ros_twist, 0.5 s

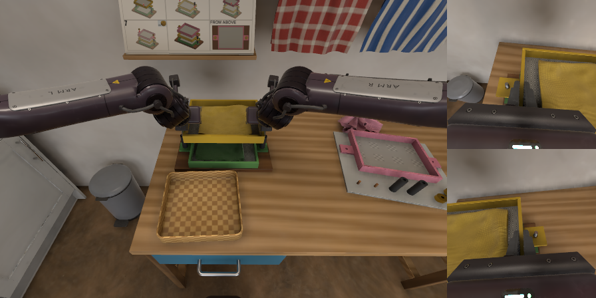R 664 -123 177, 74 -1 -67, -1 -100 0, 8. L 666 121 177, 74 0 -68, -1 -100 0, 8. Base. Head 0 47. Camera 137 0 594, 68 0 -73, 0 -100 0

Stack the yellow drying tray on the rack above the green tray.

right_twist: {linear: {x: 0.000, y: -0.001, z: -0.016}, angular: {x: 0.00, y: 0.00, z: 0.00}}
right_gripper: {position: 0.000}
left_twist: {linear: {x: 0.001, y: -0.001, z: -0.017}, angular: {x: 0.00, y: 0.00, z: 0.00}}
left_gripper: {position: 0.000}
cmd_vel: {linear: {x: 0.000, y: 0.000}, angular: {z: 0.000}}
head: {pan: 0.00, tilt: 0.00}
